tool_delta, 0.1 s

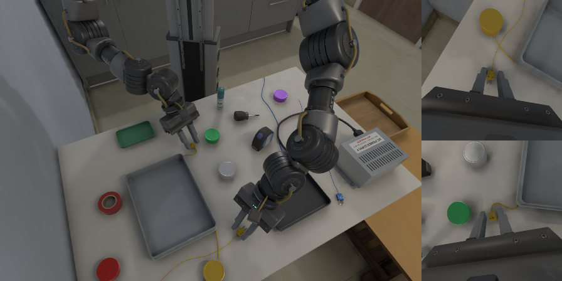R -59 658 466, 35 87 -35, -71 0 -71, 25. L 81 658 189, -38 86 -33, -67 0 74, 24. Base. Camera 681, 0 81 59, 100 0 0

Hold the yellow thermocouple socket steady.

R499501501 L499500501 B500500500
